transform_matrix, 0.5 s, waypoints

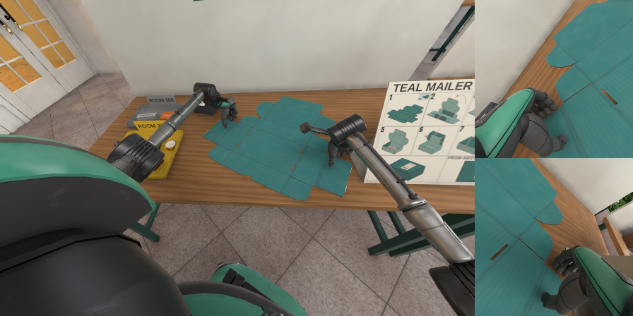R 624 -21 796, -4 -16 -99, 100 -2 -3, 48, tips 15 17 124, 19 83 125, 4 77 126, -12 78 122, -27 80 109. L 633 438 796, -5 0 -100, -100 2 5, 47, tips 15 -17 124, 21 -80 125, 4 -78 125, -12 -78 122, -28 -79 109. Base. Head 32 43. Camera 129 42 1276, 52 39 -76, 52 -85 -7
right matrix: 0.012 0.999 -0.037 0.624 0.987 -0.018 -0.161 -0.021 -0.161 -0.035 -0.986 0.796; gripper: 0.048; thumb: 0.015 0.017 0.124; index: 0.019 0.083 0.125; middle: 0.004 0.077 0.126; ring: -0.012 0.078 0.122; little: -0.027 0.080 0.109
left matrix: -0.025 -0.999 -0.046 0.633 -1.000 0.024 0.003 0.438 -0.002 0.046 -0.999 0.796; gripper: 0.047; thumb: 0.015 -0.017 0.124; index: 0.021 -0.080 0.125; middle: 0.004 -0.078 0.125; ring: -0.012 -0.078 0.122; little: -0.028 -0.079 0.109
base: 0.000 0.000 0.000
head: 0.555 0.745

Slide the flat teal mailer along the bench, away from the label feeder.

right matrix: -0.116 0.992 -0.050 0.613 0.979 0.106 -0.172 -0.008 -0.166 -0.069 -0.984 0.787; gripper: 0.043; index: 0.022 0.072 0.126
left matrix: 0.095 -0.993 -0.071 0.569 -0.995 -0.095 -0.007 0.449 0.000 0.071 -0.997 0.789; gripper: 0.039; thumb: 0.015 -0.020 0.124; index: 0.021 -0.075 0.125; middle: 0.004 -0.077 0.125; ring: -0.012 -0.076 0.122; little: -0.028 -0.077 0.109
base: 0.000 0.000 0.001
head: 0.552 0.744
